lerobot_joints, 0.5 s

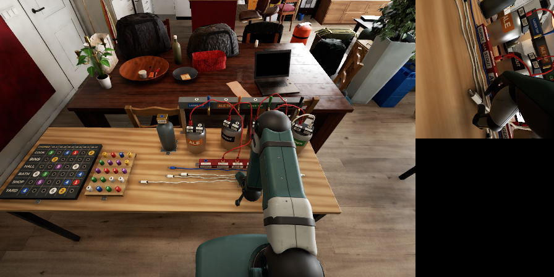R joints 4 70 122 -58 -36, 496 -36 22, 21 -37 -90, 91 42 4, 14, tips 18 27 106, 18 67 108, 7 43 74. Torso joints 801. Base. Camera 17 172 949, 65 -1 -76, -1 -100 0
{"j1.pos": 3.7, "j2.pos": 69.9, "j3.pos": 122.0, "j4.pos": -57.8, "j5.pos": -36.3, "grip.pos": 14, "thumb_x.pos": 17.7, "thumb_y.pos": 26.5, "thumb_z.pos": 106.0, "index_x.pos": 17.6, "index_y.pos": 67.1, "index_z.pos": 107.7, "middle_x.pos": 6.5, "middle_y.pos": 43.5, "middle_z.pos": 74.0, "t1.pos": 800.9, "forward.pos": 0.0, "left.pos": 0.0, "turn_left.pos": 0.0}

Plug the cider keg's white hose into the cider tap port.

{"j1.pos": 4.6, "j2.pos": 73.3, "j3.pos": 121.3, "j4.pos": -60.4, "j5.pos": -36.7, "grip.pos": 12, "thumb_x.pos": 17.7, "thumb_y.pos": 27.5, "thumb_z.pos": 106.9, "index_x.pos": 17.8, "index_y.pos": 66.4, "index_z.pos": 108.0, "middle_x.pos": 6.5, "middle_y.pos": 43.5, "middle_z.pos": 74.6, "t1.pos": 800.9, "forward.pos": 0.0, "left.pos": 0.0, "turn_left.pos": 0.0}
